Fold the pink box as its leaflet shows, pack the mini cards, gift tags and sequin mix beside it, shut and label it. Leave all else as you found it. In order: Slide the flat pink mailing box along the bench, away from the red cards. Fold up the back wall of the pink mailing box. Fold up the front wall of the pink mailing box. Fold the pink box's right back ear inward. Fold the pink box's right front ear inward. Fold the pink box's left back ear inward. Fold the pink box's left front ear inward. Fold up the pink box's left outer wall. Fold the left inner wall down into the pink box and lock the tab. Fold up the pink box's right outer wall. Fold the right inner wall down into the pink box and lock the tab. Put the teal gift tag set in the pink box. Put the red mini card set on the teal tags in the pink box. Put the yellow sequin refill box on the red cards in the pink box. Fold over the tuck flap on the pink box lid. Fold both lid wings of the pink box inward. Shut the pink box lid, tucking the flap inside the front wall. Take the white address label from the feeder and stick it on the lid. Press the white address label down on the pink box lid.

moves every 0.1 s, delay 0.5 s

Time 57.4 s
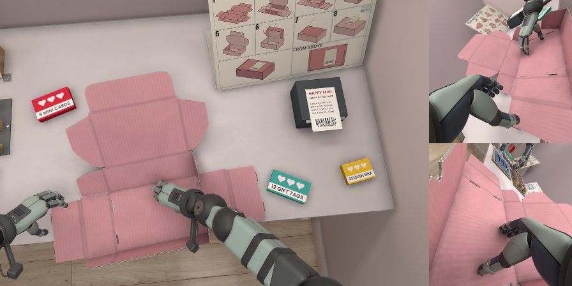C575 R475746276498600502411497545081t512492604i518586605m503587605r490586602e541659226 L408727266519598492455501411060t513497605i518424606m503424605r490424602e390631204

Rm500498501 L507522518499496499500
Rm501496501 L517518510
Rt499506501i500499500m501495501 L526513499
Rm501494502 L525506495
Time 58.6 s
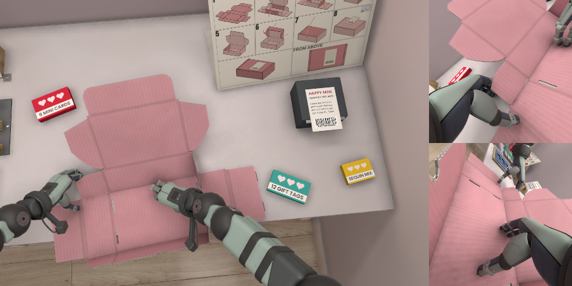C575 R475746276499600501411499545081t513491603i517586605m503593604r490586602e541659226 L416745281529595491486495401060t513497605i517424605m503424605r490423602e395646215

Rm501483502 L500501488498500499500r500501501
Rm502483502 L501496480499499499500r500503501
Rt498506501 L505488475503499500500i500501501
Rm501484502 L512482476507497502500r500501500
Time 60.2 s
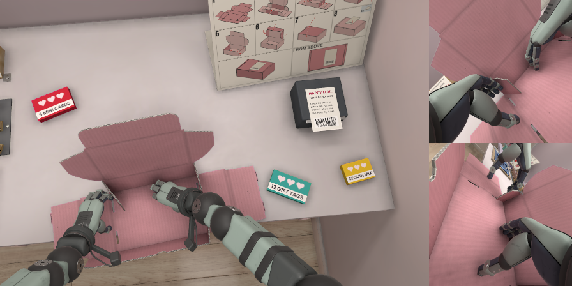C575 R475746276498600502411497545080t512492603i517585605m503585605r490586602e541659226 L440737269514599507506507400059t513497605i517425606m503424605r490424602e420629211

L493478491
Rm501488501 L487464490i500498499
L482456498
L482460499500501500500i500499500
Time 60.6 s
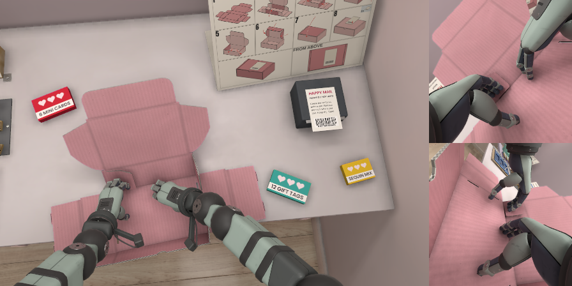C575 R475746276498600502411497545080t513492603i517585605m504585606r490586602e541659226 L446743276513599506508505400059t513497605i518426606m503425605r490424602e425637215

Rm501489501 L487471489501503500500
L493484475504506500500
L495492467507511501500i500501500
L496497463508515501500
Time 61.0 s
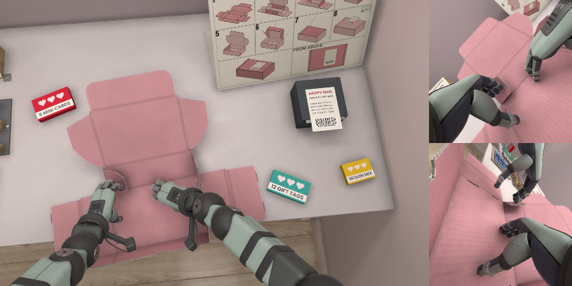C575 R475746276498600502411497545080t513492603i517585605m504585605r490586602e541659226 L441730274514599507508505400060t513497605i518424605m503425605r490424602e421626209

L495499462509516501500
Rm501490502 L495499461509516501500
L495499460509517501500
L496504464509517501500
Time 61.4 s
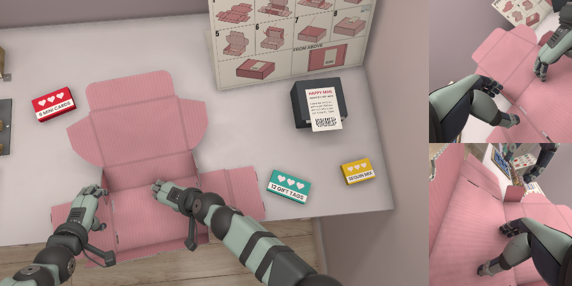C575 R475746276498600502411497545080t513492603i517585605m504585605r490586602e541659226 L437721265514598511499511401060t513497605i518424605m503425605r490424602e415617201

L497514471509516501500
Rm501490501 L499524480509517501500
L501531491510517501500
L501535500509515501500
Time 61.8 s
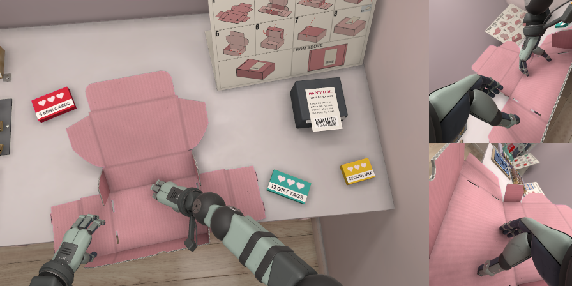C575 R475746276498600502411497545080t513492603i517585605m504585605r490586602e541659226 L435720248517596521475524406060t513497605i518425605m503425605r490424602e398617196

Rm501491501 L501537503507510501500
L500528506504506501500
L495511512
Rm501492502 L493496520
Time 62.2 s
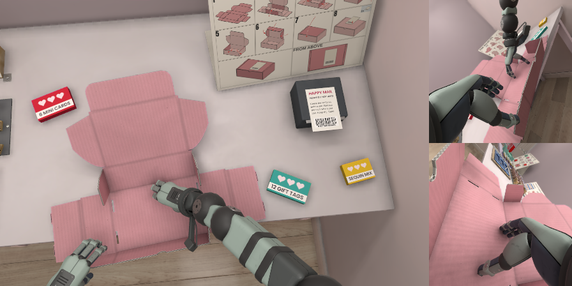C575 R475746276498600502411497545080t512492603i517585605m503585605r490586602e541659226 L435729239522593529454536419060t513497605i518425605m503425605r490424602e376636198

L495490527499500501500
L501490532497500502500
Rm501492502 L508492534496500503500
L516494531495500504500
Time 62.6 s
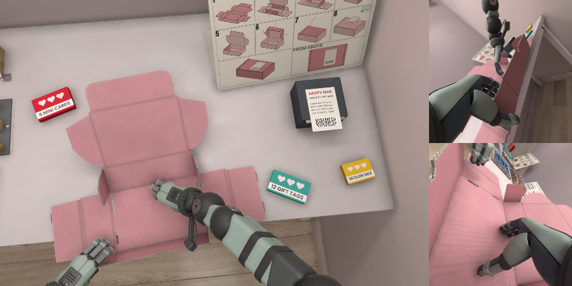C575 R475746276498600502411498545080t512492603i517585605m503585605r490586602e541659226 L433740243524591533446541427060t513497605i518425605m503425605r490424602e372650202

L523497527494499505500t498498500
Rm501493502 L528500520493499505500e534490514
L532502513494498505500
L533503504495497504500
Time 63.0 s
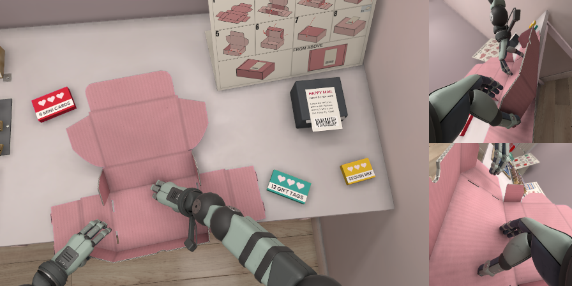C575 R475746276498600502411498545080t512492603i517585605m503585605r490586602e541659226 L433736255522593530445537425061t514498605i518425605m503425605r490424602e380642204

Rt499505501 L533505496496498503500
L530508488497499502500t501498500
L526511480t502498500
L519510481t502498500
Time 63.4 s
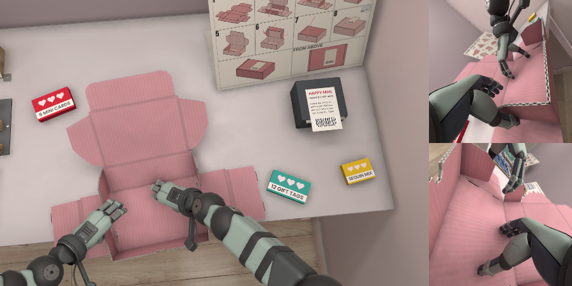C575 R475746276498600502411497545080t512492603i517585605m503585605r490586602e541659226 L444736263515597521444526422061t511498604i518425605m503425605r490424602e394637210

L509505490t502499500
L499495502t502500500
Rm501493501 L489481515
L482469520t502501500
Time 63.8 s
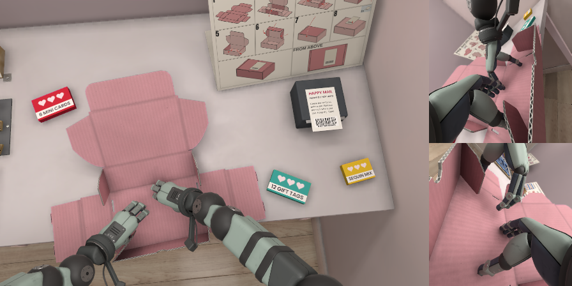C575 R475746276498600502411497545080t512493603i517585605m503585605r490586602e541659226 L457739259512598517444521419059t511496604i518425605m503425605r490424602e406637214

L479462515t501501500
Rt500505501m501494502 L482461508t500501500
L490465503
L497474501
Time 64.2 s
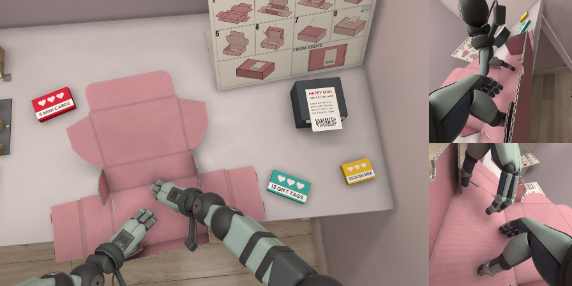C575 R475746276498600502411497545080t512493604i517585605m503585605r490586602e541659226 L458739258512598517444521420058t512495604i518425605m503425605r490424602e407636214

L501488500
hold
hold
hold
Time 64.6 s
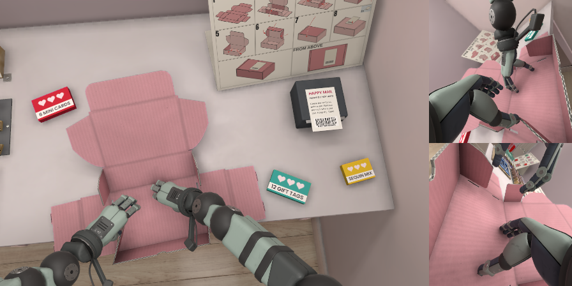C575 R475746276498600502411498545080t512493604i517585605m503585605r490586602e541659226 L450721263512598517444521420059t513496604i518425605m503425605r490424602e401624204

L500500500
hold
L493500506500500499500
L477501517499502498500
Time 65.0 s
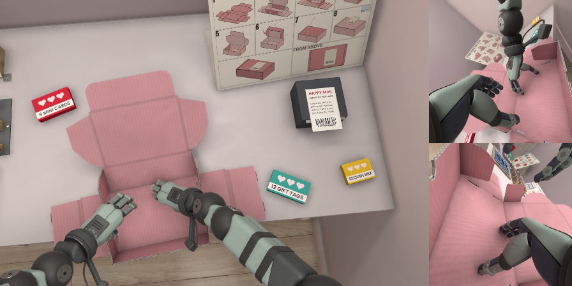C575 R475746276498600502411498545080t513493604i517585605m504586605r490586602e541659226 L450718263512598517444521420059t513496604i518425605m503425605r490424602e401622202

L465502526498503497500
L460502529497504496500
L461503529497504496500
L462506529497504497500
